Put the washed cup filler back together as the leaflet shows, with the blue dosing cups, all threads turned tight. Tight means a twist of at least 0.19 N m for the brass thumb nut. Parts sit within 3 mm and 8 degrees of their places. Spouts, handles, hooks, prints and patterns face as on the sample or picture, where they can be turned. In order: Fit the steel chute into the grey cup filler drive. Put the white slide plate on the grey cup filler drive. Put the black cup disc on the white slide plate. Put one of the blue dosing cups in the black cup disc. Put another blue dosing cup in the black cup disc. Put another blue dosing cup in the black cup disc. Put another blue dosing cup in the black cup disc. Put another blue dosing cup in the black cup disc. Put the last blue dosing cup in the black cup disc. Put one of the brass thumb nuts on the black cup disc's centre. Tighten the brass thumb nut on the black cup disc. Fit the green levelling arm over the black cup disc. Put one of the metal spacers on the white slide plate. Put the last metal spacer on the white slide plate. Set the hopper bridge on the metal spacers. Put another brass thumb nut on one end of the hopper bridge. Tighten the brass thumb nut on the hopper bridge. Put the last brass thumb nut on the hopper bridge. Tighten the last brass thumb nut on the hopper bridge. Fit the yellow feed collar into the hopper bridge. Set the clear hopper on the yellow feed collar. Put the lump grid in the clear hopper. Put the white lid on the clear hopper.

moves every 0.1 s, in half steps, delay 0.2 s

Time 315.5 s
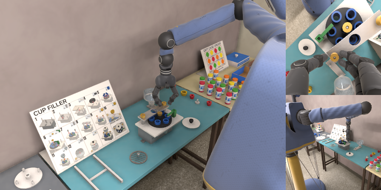C531 R528696561500600500402500482032t500472677i515527678m485526678e625573590

R500498498500404500500
R498496498500404500500
R498496498500406500500e494484497
R498496498500406500500
R500498496500404500500
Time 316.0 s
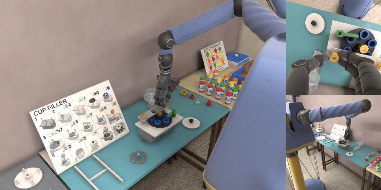C531 R527696562500600500455500411032t500472677i515527678m485526678e623569589

R498496496500404500500e492486497
R498498496500406500500
R498498496500404500500e492486497
R498496496500404500500
R498496496500404500500e494482497
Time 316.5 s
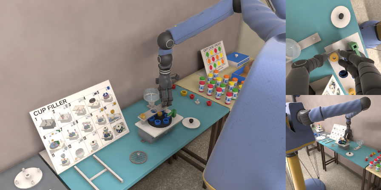C531 R527696562500600500542500409032t500472677i515527678m485526678e621564588

R500498496500404500500
R500496496500404500500e496482496
R499496494500406502500
R499496494500404500500e491482495
R500496496500404500500
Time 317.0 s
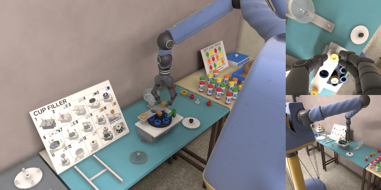C531 R527696561500600500598500478032t500472677i515527678m485526678e619559587

R500496496500404500500e493482495
R502498496500404500500
R502498496500406500500t500502500i500499500m500499500e493482495
R502496496500404500500t500505500i500496500m500496500
R502496496500402500500t500505500
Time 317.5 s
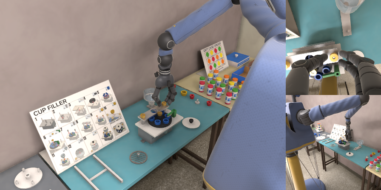C531 R527696561500600500577500564032t500472677i515527678m485526678e616553585

R502498496500406500500t500505500i500496500m500496500e489482493
R502498498500406500500t500505500i500496500m500496500
R502498496500420500500t500501499i500496500m500496500
R504498496500456498500t500500499i500496500m500496500
Ri500496500m500496500
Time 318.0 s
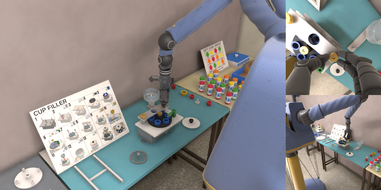C531 R527696560500600500500500600020t500478677i515521678m485521678e613547583

R500498498500500500500t500499500i500499500m500496500
Ri500501500m500496500
R500496496500516500500m500496500e513522509
R498496496500552500500t500502499i500498499m500498499e524548518
R498498496500584500500t500511496i500490497m500492496
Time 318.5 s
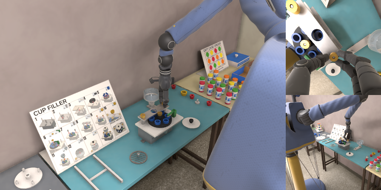C531 R527696561500600500499500600019t500477676i515520678m485517678e614548583

R500498498500594500500t500519492i500484494m500485493
R498498498502596500500t500525488i500480492m500480491e509524507
R498496498502596500500t500526488i500481492m500480491
R498496498502594500500
R498496500500596500500e511522507
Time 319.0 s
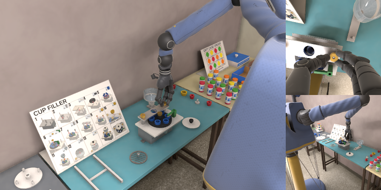C531 R527696561500600500575500566013t500480675i515516677m485515677e618557586

R498496500500596500500
R500496500502596500500
R500496500502594500500e509520505
R500496502500596502500
R500496502500596502500
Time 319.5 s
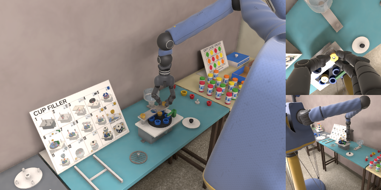C531 R527696561500600500598500480013t500481675i515516677m485515677e620563588

R502496502502596500500e511518505
R502496500502592500500
R502496500502588500500e504508502
R502496500500590500500e502500500
R504496500500594500500
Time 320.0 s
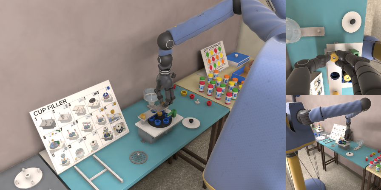C531 R527696561500600500547500412012t500481675i515516677m485515677e622567589

R504496500502596500500e508516503
R504496500502596500500
R504496498500596500500e508520503
R504496498500594500500
R504496498502596500500e508516503
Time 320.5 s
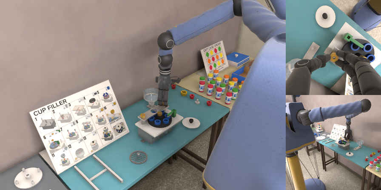C531 R527696562500600500459500409012t500481675i515516677m485515677e624570589

R504496496502596500500
R504496496500596498500t500523489i500480491e502518502
R504496496500596498500
R504496496502594500500e506514501
R501494494502596500500
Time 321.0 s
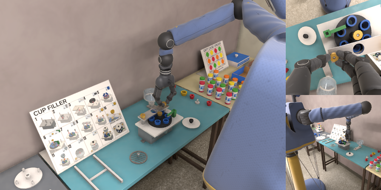C531 R528696561500600499403500477012t500481675i515517677m485515677e625575590

R501494494500596500500
R502496496500594500500e504514502
R502496496500596500500
R499496494500580498500
R500494496500544498500
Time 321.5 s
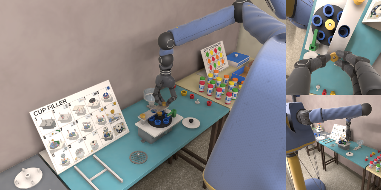C531 R528696561499600500422500562012t500481675i515516677m485515677e626579590

hold
hold
Rt500520491i500483493m500483493e498484498
R502492496t500509497i500493498m500493498
Rt500499500i500501500m500501500
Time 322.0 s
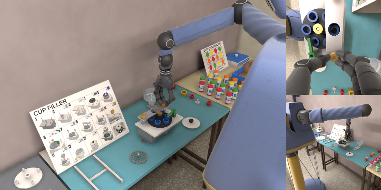C531 R528696561500600500435500576013t500481675i515516677m485515677e626578590

Rt500498500i500501500m500501500
Rt500497499i500502499m500502499
Rt500496499i500503499m500503499
Rt500495501i500506500m500508500
Ri500507500m500509500
